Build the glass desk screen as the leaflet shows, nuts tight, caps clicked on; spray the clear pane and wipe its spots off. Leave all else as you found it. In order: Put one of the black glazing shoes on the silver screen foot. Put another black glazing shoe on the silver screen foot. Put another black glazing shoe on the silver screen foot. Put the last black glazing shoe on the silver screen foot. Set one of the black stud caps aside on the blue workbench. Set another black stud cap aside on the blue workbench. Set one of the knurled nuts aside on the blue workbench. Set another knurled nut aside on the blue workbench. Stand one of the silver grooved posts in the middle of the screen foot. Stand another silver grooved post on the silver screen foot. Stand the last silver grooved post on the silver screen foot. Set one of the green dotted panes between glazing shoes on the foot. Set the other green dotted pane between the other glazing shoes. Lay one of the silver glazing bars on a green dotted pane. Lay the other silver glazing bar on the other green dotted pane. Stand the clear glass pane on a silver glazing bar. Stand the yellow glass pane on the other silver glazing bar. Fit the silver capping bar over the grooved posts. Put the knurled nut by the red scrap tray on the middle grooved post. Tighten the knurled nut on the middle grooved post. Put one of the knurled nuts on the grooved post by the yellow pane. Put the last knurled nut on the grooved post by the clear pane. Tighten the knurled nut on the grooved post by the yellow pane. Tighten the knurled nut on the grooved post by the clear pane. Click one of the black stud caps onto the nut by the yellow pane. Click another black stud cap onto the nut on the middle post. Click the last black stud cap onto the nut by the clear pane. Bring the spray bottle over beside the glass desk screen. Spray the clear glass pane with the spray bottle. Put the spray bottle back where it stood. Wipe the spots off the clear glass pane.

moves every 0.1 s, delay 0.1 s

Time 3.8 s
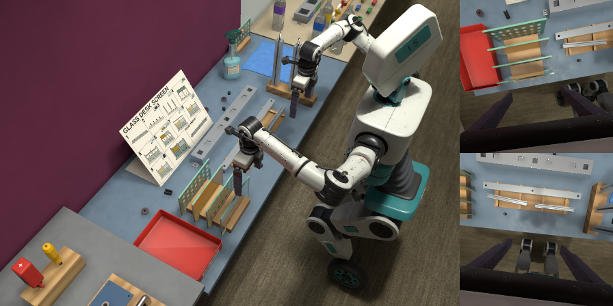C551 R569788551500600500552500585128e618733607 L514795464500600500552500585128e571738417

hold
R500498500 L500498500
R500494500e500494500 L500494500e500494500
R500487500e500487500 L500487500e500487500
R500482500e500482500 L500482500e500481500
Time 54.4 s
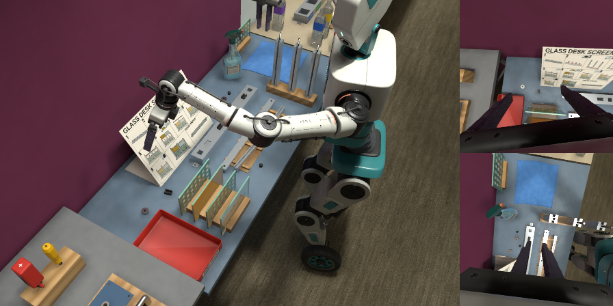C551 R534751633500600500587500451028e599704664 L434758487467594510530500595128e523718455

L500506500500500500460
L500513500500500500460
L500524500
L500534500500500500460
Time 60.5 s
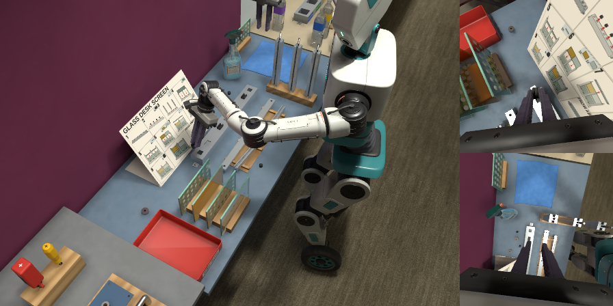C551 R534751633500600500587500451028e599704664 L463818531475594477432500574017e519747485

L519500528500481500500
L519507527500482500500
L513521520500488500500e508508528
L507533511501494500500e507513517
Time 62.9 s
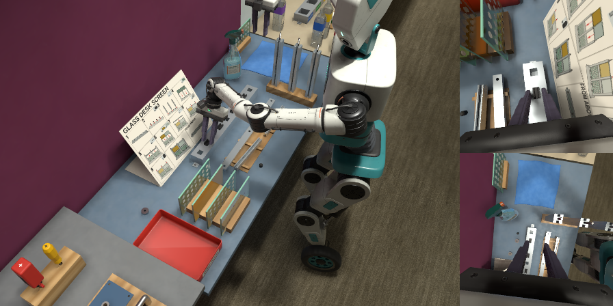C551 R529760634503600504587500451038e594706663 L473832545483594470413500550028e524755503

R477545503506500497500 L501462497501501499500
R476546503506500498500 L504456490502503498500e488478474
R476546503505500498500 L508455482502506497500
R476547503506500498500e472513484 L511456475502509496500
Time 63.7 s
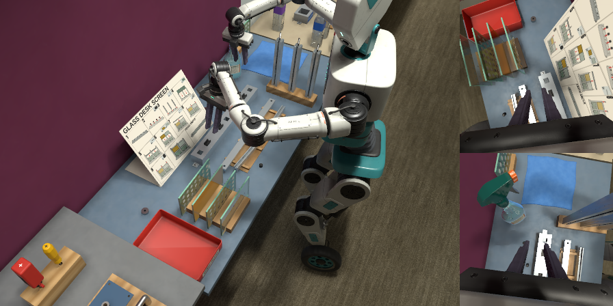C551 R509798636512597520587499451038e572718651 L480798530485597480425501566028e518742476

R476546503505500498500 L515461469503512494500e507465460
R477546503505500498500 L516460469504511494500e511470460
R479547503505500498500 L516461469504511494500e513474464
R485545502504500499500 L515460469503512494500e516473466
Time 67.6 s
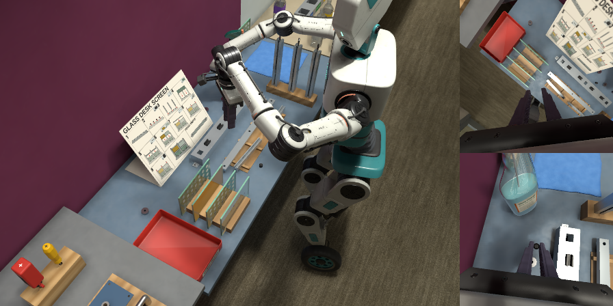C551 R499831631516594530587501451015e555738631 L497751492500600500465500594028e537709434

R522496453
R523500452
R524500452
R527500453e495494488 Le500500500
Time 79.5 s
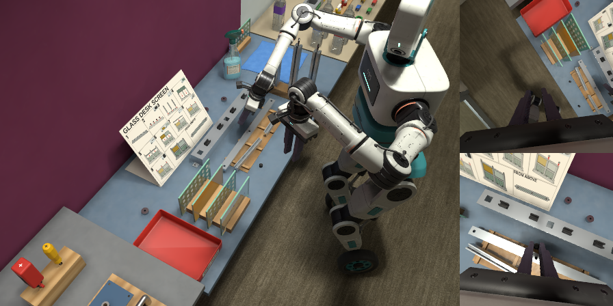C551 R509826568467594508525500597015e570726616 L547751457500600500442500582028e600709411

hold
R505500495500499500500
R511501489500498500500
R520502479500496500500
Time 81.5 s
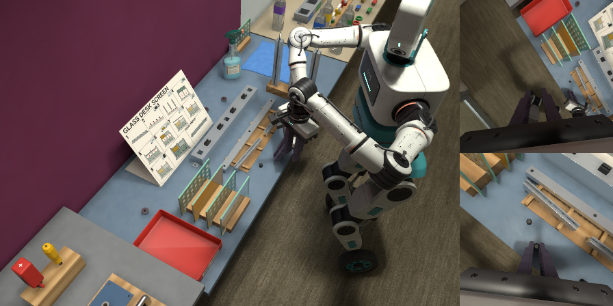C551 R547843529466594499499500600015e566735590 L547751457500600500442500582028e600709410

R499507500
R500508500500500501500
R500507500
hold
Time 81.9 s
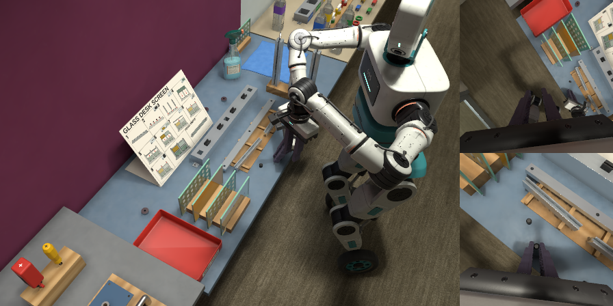C551 R547846529465594499499500600015e566738589 L547751457500600500442500582028e600709410

hold
hold
R500501500500500500511
hold
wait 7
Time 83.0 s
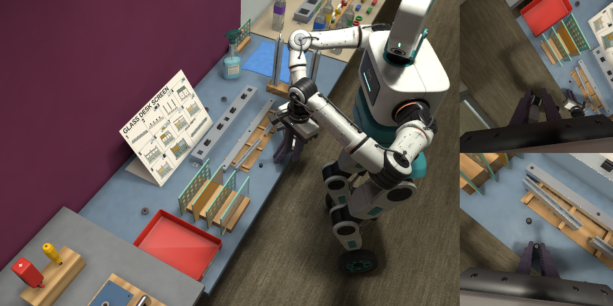C551 R547846529465594499499500600026e566738589 L547751457500600500442500582028e600709410

hold
R500497500
R500493500
R500485501
R500476500
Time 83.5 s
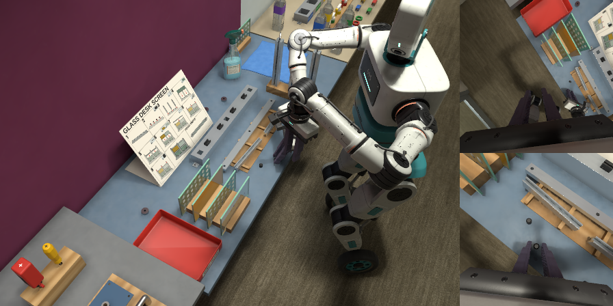C551 R547844529465594499499500600026e566736590 L547751457500600500442500582028e600709410

R500468500
R500461500
R500460500
R500464500
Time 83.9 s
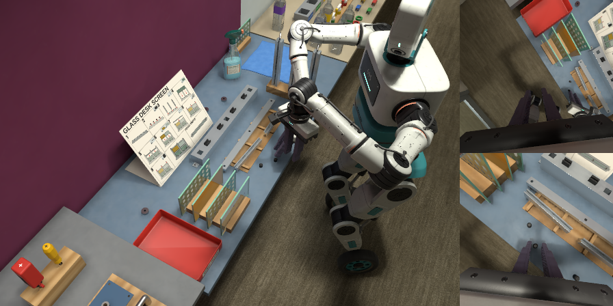C551 R547829529465594499499501600026e566725594 L547751457500600500442500582028e600709410

R499473500
R500483500
R500491500
hold
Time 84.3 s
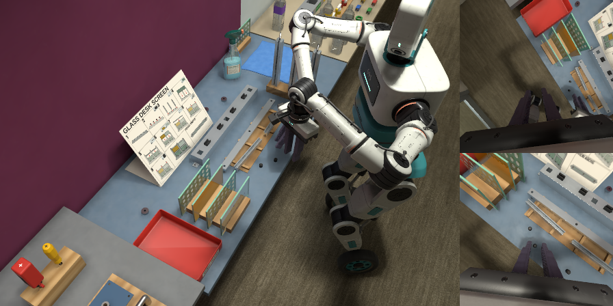C551 R547819529465594499499500600026e567720596 L547751457500600500442500582028e600709410

hold
R500500500
hold
B500500496
B500500486
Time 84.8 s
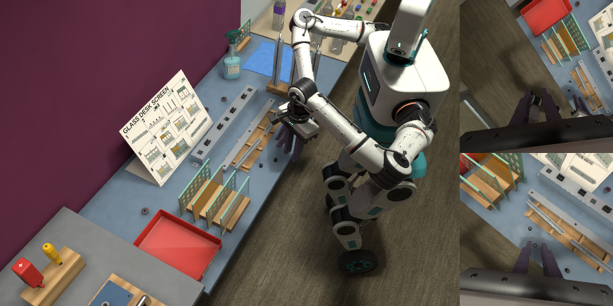C551 R547818529465594500499500600026e567720596 L547751457500600500443500582028e600709411

B500500479
B500500482
B503500489
B514500487
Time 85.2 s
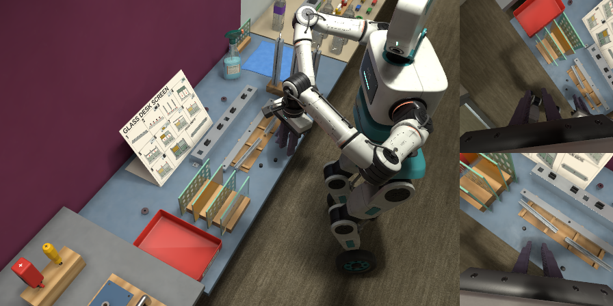C551 R547818535465594501504500600026e570720600 L543750463500600500447500585028e594709414

B530499476
B544499464
R497502502 L496502502 B552498456
B554498454
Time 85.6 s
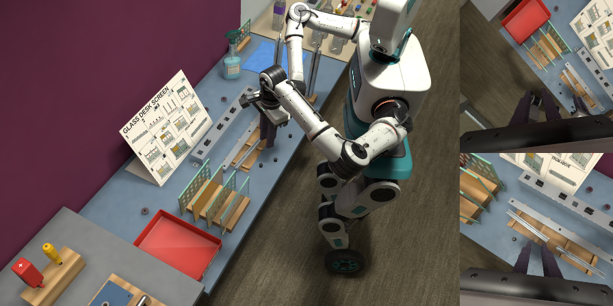C551 R531818547465594505514500599026e561720610 L519751476500600500455500590028e566709422

B549498458
B539499466
B525499478
B510499491
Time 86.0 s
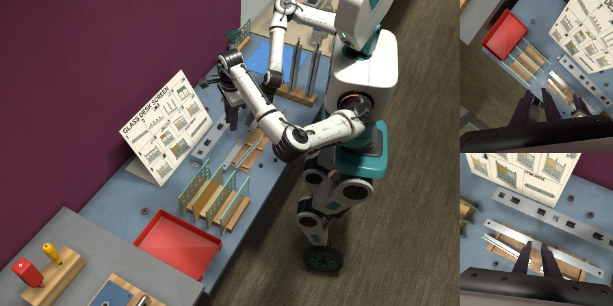C551 R515818562466594508525500597026e552720622 L496751492501600500465501594028e537709434

hold
hold
R500500499
L499500500
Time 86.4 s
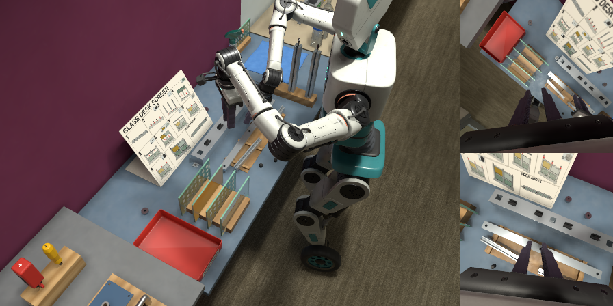C551 R516818562466594508525500597026e552720622 L497751492500600500465500594028e537709434

hold
hold
hold
R499500501500500500524
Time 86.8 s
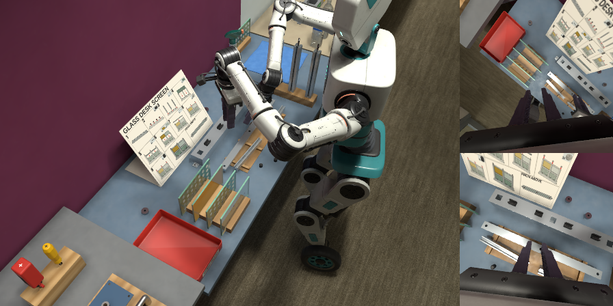C551 R515818562466594508525500597026e552720622 L497750492500600500465500594028e537709434

R498500505500502500500
R495501512500504500500
R491502523500508500500
R486502532500512500500
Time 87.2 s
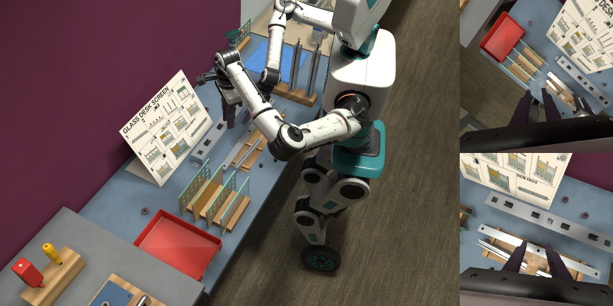C551 R513819568467594511531500595050e553720625 L497750492500600500465500594028e537709434

R483502540500515500500
R482503545500516500500
R481503548500517500500
R480503548500517500500
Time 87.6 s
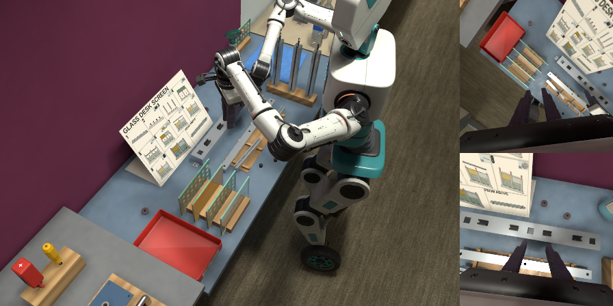C551 R505820587470594518553501585050e557721633 L497750492500600500465500594028e537709434

R480503547500517500500
R481503546500517500500
R481502547500517500500
R481503547500517500500
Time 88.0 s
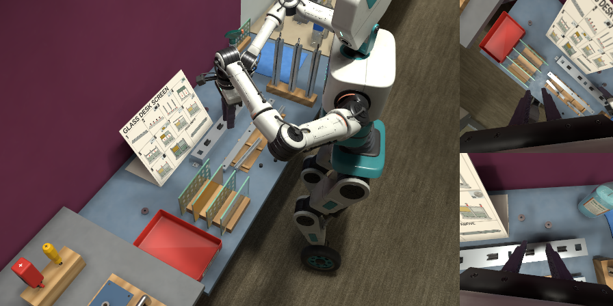C551 R498821605475594524571501571050e559723638 L497750492500600500465500594028e537709434

R482508545500516500500
R483515541501514500500
R489525527501510500500e495516494
R494531512
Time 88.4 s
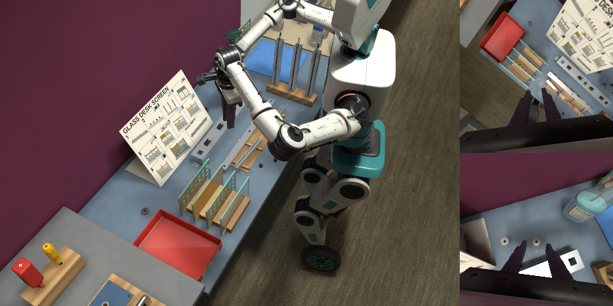C551 R490828624483594529586500552050e559730639 L497750493500600500465500594028e537708434

R498526503500501501500
R500516500
R500507499
hold
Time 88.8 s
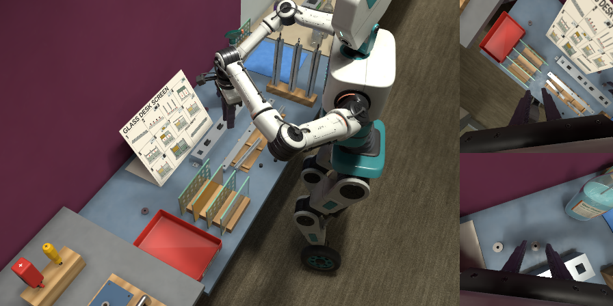C551 R490836625483594529586500551050e558735638 L497750492500600500465500594028e537708434

hold
R500500500
R500501500
R500505500
R500510500
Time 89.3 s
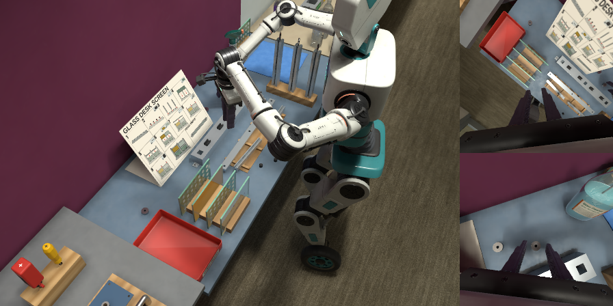C551 R490837625482594529586500551050e558735637 L497750492500600500465500594028e537708434

R500516500
R500520500
R500518500501500500500
R499513500
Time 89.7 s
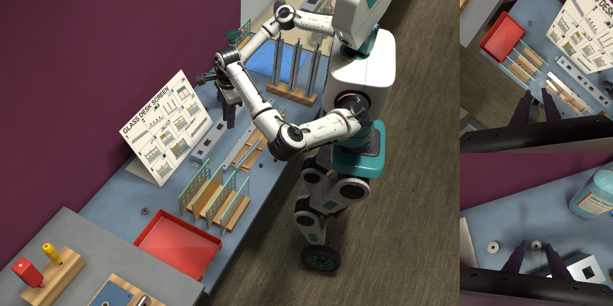C551 R490844625483594530586500551050e557740635 L497750492500600500465500594028e537708434

hold
hold
hold
R500500500500500500460
R500500500500500500460
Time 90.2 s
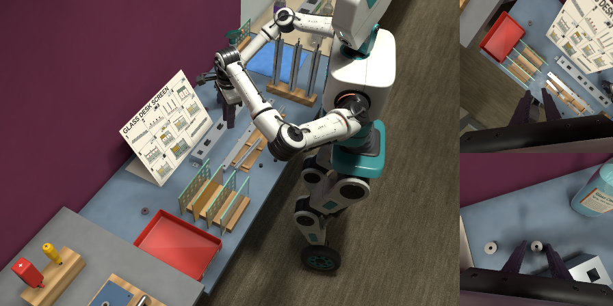C551 R490846625482594530586500551050e557741634 L497750492500600500465500594028e537708434

R500500500500500500460
R500500500500500500462
hold
hold
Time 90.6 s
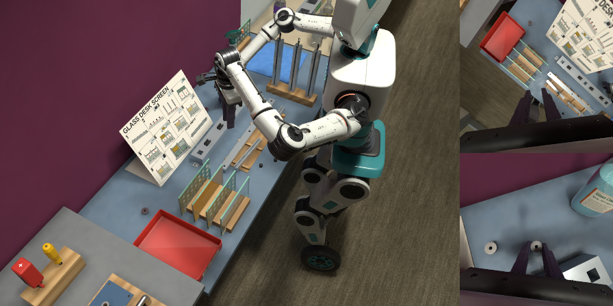C551 R489846625482594530586500551029e557741634 L497750492500600500465500594028e537708434

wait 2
R500494500
R501486500
R501474499
R504466495499501500500
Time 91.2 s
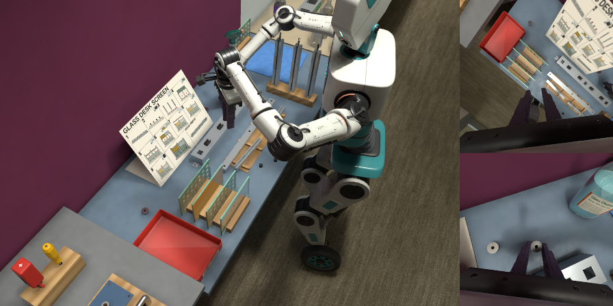C551 R490840625482594530586500551029e558737636 L497751492500600500465500594028e537709434

R514468484500503500500
R525478472500506499500
R531489465500507499500e497486494
R533496461500508499500e494491489
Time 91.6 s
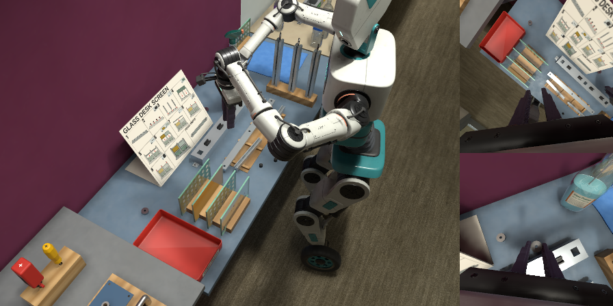C551 R499829614484594530589501545029e558729637 L497751492500600500465500594028e537709434

R534499461501508499500e493495487
R534500460500508500500e492498485
R534500460500508500500e491499482
R534500461500507499500
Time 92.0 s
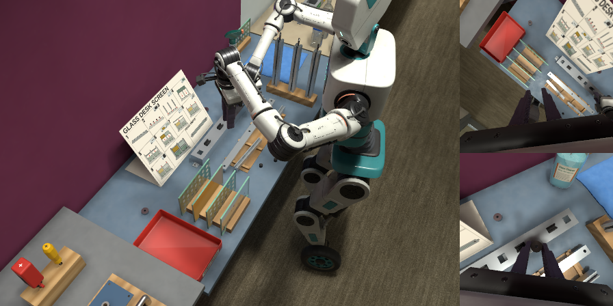C551 R514829597488594533594501534029e555728631 L497751492500600500465500594028e537709434

R533499461500507499500
R534500460500508500500
R534500460500508500500
R534500460499508500500
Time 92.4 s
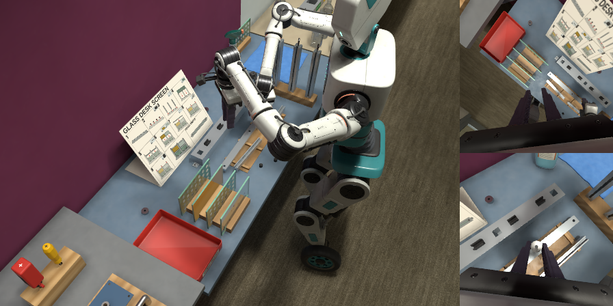C551 R527829582491594534597501524029e552729623 L497750492500600500465500594028e537709434

R534500461499508499500
R534500461500507499500
R534500461500507500500
R534500460500508500500
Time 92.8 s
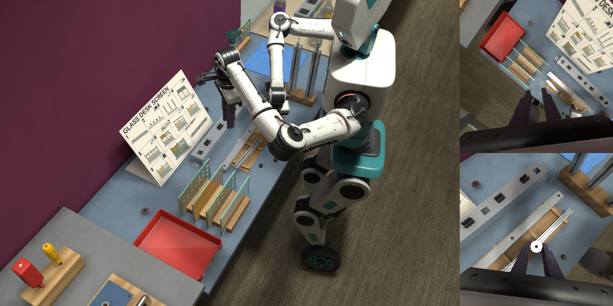C551 R542829564495594535599500513029e548732610 L497750492500600500465500594028e537709434

R533505461500508500500
R530511464500507500500
R520523476499504500500
R510532488499502500500
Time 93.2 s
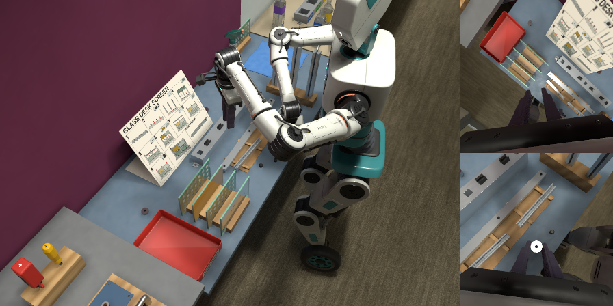C551 R556834548499594535600501501029e547740592 L497750492500600500465500594028e537709434

R503528496e504526496
R500517500e503520503
R500508501e502511502
hold
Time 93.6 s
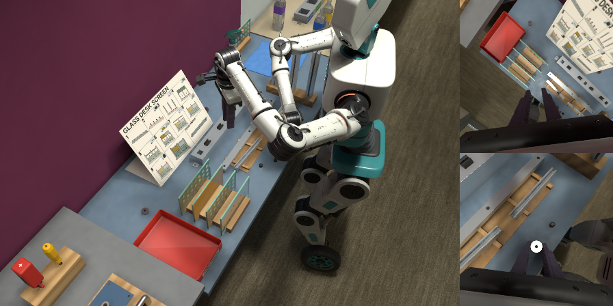C551 R557843547499594535600500501029e549748591 L497750492500600500465500594028e537708434

hold
hold
R500503500
R500506500e502510502
R500507500e503514503
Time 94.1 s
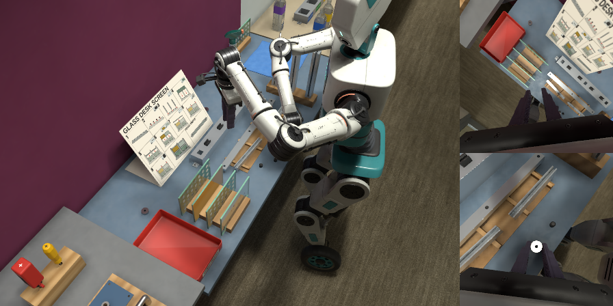C551 R557844547499594535600500501029e549750592 L497751492500600500465500594028e537708434

R499507500e503513503
hold
hold
R500501500500500500510
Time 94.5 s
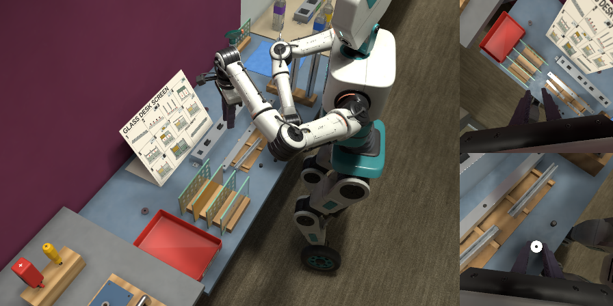C551 R556846547499594535600500501029e550754592 L497750492500600500465500594028e537708434

hold
hold
hold
hold
hold
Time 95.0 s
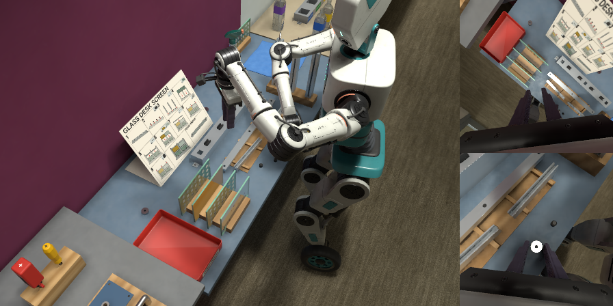C551 R556846547499594535600500501039e550754592 L497750492500600500465500594028e537708434

R500499500
R500493500
R500485500
R500471501
R499459504
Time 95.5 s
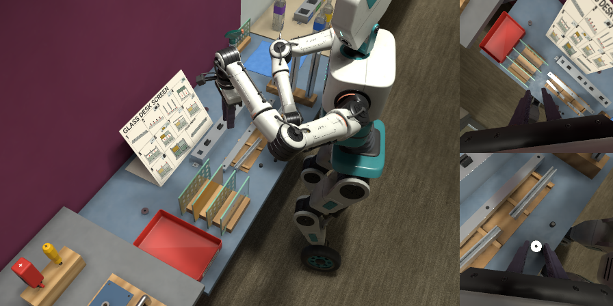C551 R556839547499594535600501501039e549750594 L497750492500600500465500594028e537708434

R497454512498500500500
R494454522497500499500
R491458532497500499500
R490463538496500499500
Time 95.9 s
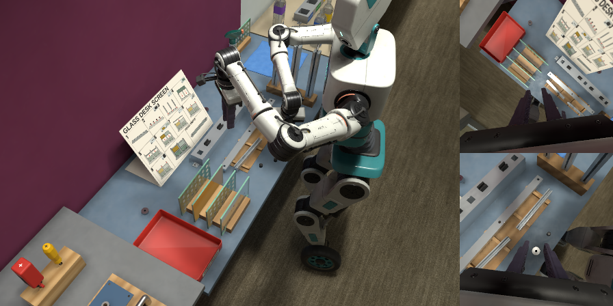C551 R555821553499595531600500501039e547741603 L497750492500600500465500594028e537709434

R489465541496500500500
R489465541496500500500
R489464540496500499500
R489465540497500499500
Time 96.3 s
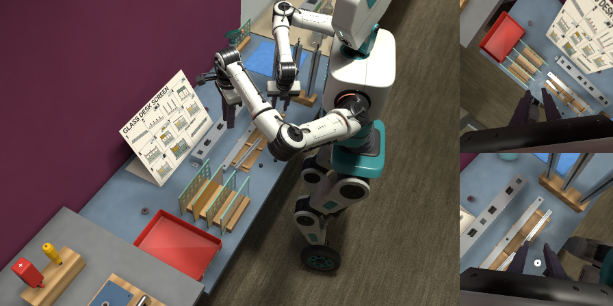C551 R549804573499597523600501501039e555728632 L497750492500600500465500594028e537709434

R489465541497501499500
R489465540496501500500
R489465540496500500500
R489465540496500500500
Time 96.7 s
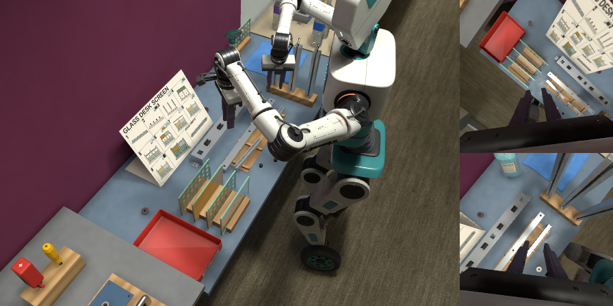C551 R545790589499599517600501501039e566722647 L497750492500600500465500594028e537709434

R489465540496500500500
R489465540496500499500
R489465540496500499500
R489465540496500500500e526492514
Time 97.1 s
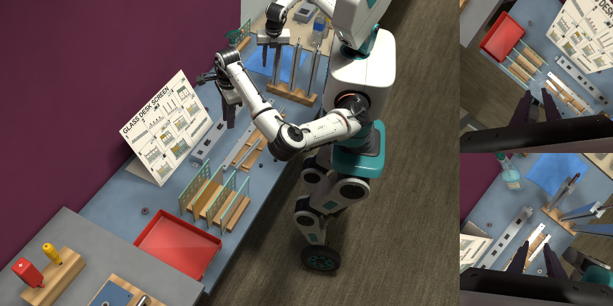C551 R540774606500600510600500501039e581719660 L497750492500600500465500594028e537709434

R489465540497500500500e524486510
R489465540497500500500e521484507
R489467537496500500500e518483504
R491472533497500500500e514483501
